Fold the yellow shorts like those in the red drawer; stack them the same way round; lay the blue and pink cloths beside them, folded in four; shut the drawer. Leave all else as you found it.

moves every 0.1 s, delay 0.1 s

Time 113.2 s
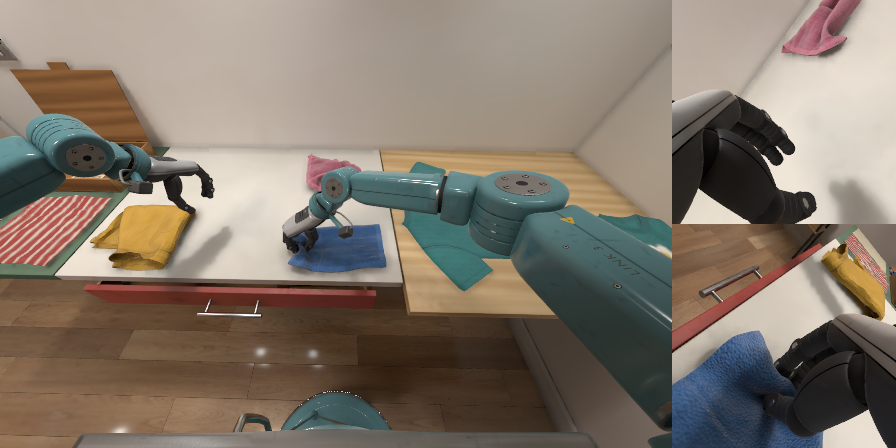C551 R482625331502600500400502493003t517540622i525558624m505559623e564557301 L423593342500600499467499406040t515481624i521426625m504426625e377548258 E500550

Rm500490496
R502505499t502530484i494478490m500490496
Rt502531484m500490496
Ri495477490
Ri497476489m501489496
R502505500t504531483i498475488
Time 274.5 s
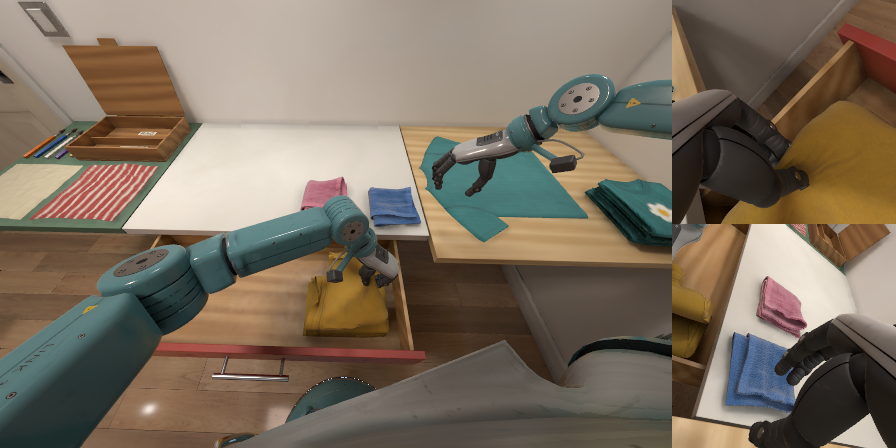C553 R571588344500600500409500541050t515514624i521579626m504579625e629522277 L525629304484599502402483508002t519462624i521444625m504445625e446572276 E483552

L510509500500501500500
L507507500
L505505500500501501500
hold
hold
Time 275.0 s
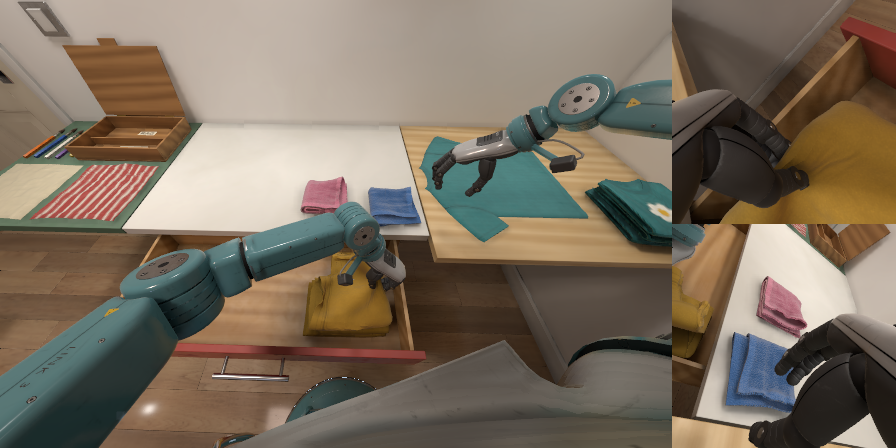C553 R571588344500600500409500541050t515514624i521579626m504579625e629522277 L530633304483598502402483510002t519462624i521444625m504445625e452573276 E483552

hold
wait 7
L500502500500500499500
L500504499
L499507498500500498500
L499509498500500497500
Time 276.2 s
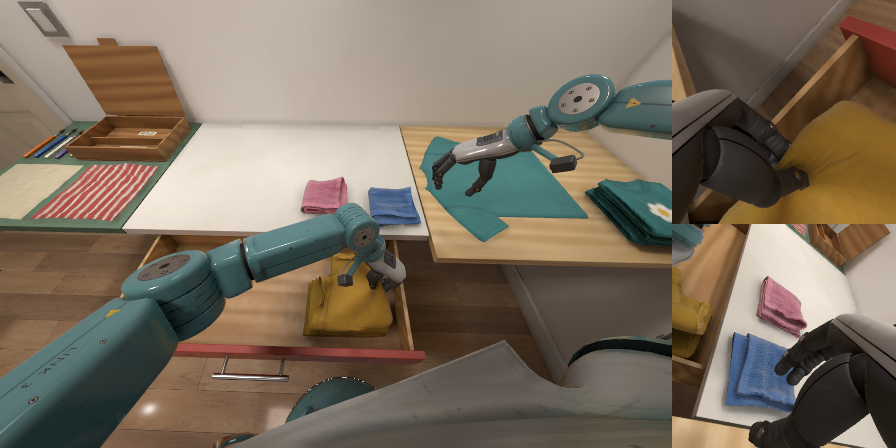C553 R571588344500600500409500541050t515514624i521579626m504579625e629522277 L530634304483599502402483510002t519462624i521444625m504445625e452574275 E483552

L499510498500499497500
L499510498500499497500
L499509498
L499507498500500498500
L500506498
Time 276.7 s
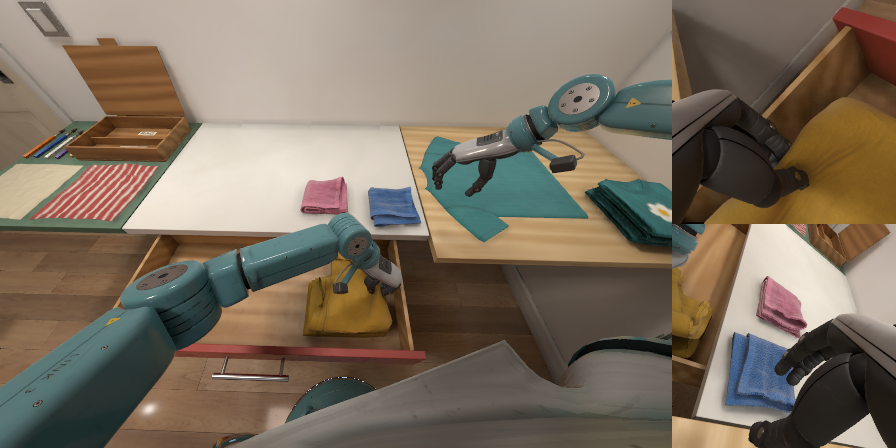C553 R571588344500600500409500541050t515514624i521579626m504579625e629522277 L529638303488599502401488509002t519462624i521444625m504445625e450578273 E483552

L500505499
L500503500500500499500
hold
hold
hold
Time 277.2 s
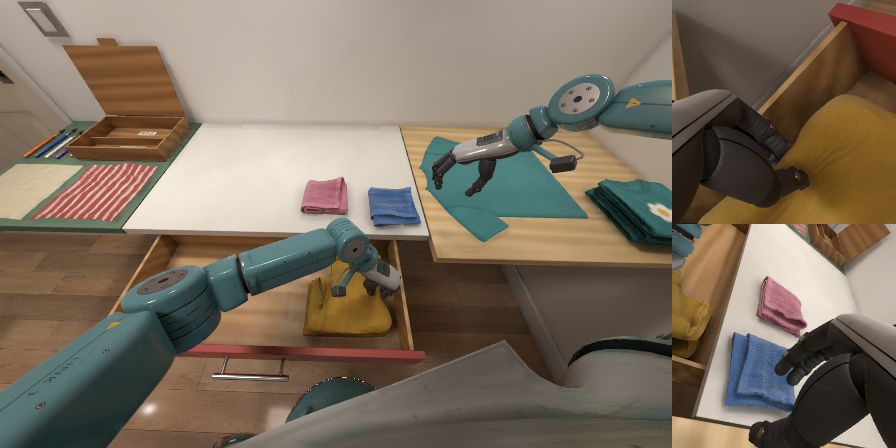C553 R571588344500600500409500541050t515514624i521579626m504579625e629522277 L529640302490599502401490509002t518461624i521444625m504445625e449579272 E483552

hold
hold
L499500499
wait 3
L500500500499499500500t502466482i498524488m501511494
Lt499479491i499514494m500506497
Lt497501499i500498499m500495500
